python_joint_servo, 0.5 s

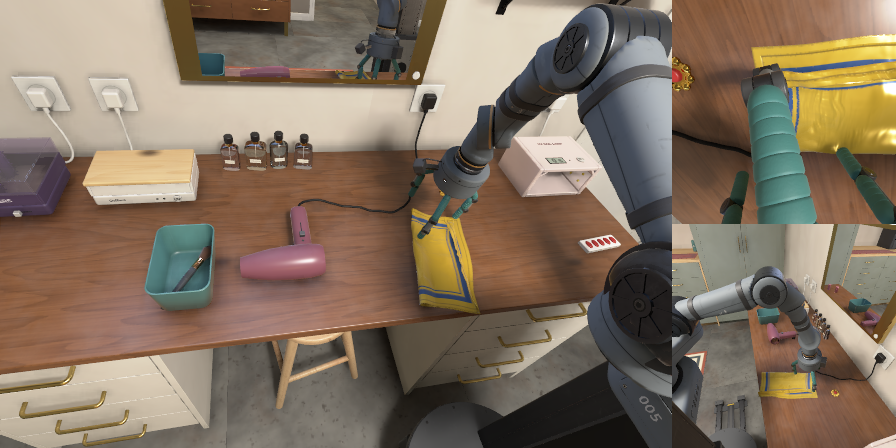R joints 27 72 64 88 8 22 37, 147 -531 27, 5 -17 -98, -42 89 -18, 128. Torso joints 817. Base. Camera 552 8 645, -20 -64 -74, -98 18 11
arm.servo_j([0.478, 1.257, 1.122, 1.534, 0.144, 0.388, 0.649])
arm.gripper.move(0.128)
torso.move(0.817)
base.move(0.000, 0.000, 0.000)

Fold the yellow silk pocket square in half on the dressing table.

arm.servo_j([0.448, 1.294, 1.056, 1.590, 0.151, 0.390, 0.698])
arm.gripper.move(0.092)
